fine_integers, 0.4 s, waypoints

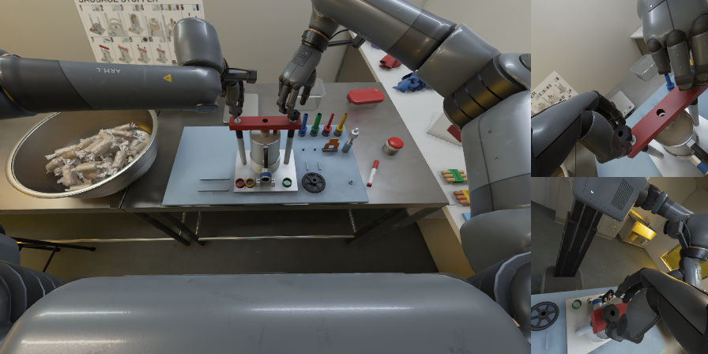R 569 -90 302, 0 0 -100, -71 70 0, 47, tips 17 15 124, 26 79 125, 6 78 124, -13 40 67. L 569 79 297, 0 0 -100, -99 13 0, 27, tips 17 -23 124, 25 -66 125, 6 -67 124, -14 -42 56. Base. Head 0 58. Camera 119 -1 653, 52 0 -85, -1 -100 0
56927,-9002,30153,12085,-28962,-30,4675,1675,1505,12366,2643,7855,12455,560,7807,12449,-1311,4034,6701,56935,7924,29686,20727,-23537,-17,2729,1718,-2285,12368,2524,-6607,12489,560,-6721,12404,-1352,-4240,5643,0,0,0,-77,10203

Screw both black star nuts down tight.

56932,-8985,30154,12068,-28965,-26,4732,1682,1454,12359,2636,7875,12457,560,7771,12449,-1313,4034,6712,57097,8035,28984,20727,-23535,-18,1247,1895,-4050,11959,2429,-5661,12290,560,-6013,12149,-1328,-4162,5687,13,0,0,-83,10196
